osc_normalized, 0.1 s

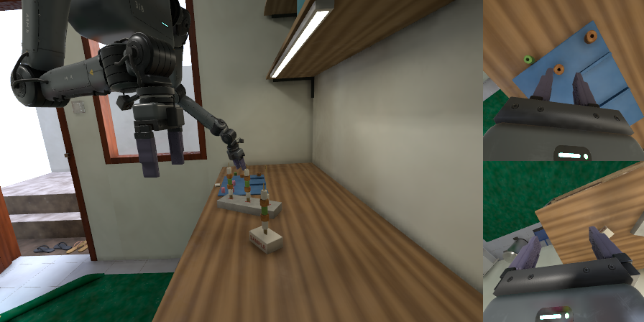R 239 -290 298, 0 0 -100, 0 100 0, 94. L 217 551 78, 22 30 -93, 82 -57 0, 40. Base. Camera 488 -696 394, -20 96 -21, 98 20 -6

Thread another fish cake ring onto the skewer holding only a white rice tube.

[0.000, 0.000, 0.000, 0.000, 0.000, 0.000, -1.00, -0.010, 0.024, -0.016, 0.000, 0.000, 0.000, 0.15, 0.000, 0.000, 0.000]
